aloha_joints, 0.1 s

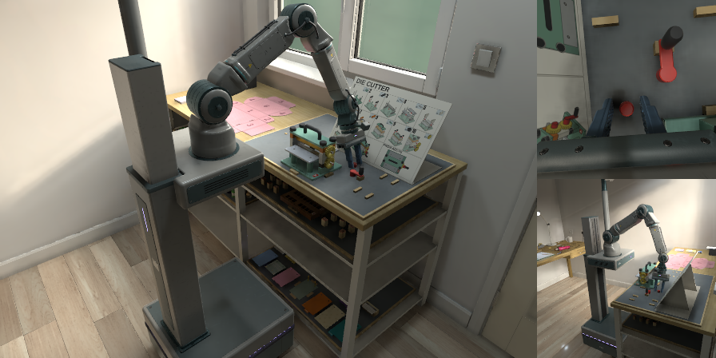R joints 6 53 -10 102 -29 24 106, 553 -193 29, -1 -34 -94, -100 2 0, 36. Torso joints 587. Base. Camera -490 -985 738, 53 67 -52, 78 -62 -2
[0.097, 0.924, -0.176, 1.784, -0.506, 0.426, 1.848, 0.33, 0.587, 0.000, 0.000, 0.000]

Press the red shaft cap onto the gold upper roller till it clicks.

[0.097, 0.924, -0.176, 1.785, -0.506, 0.425, 1.848, 0.33, 0.587, 0.000, 0.000, 0.000]
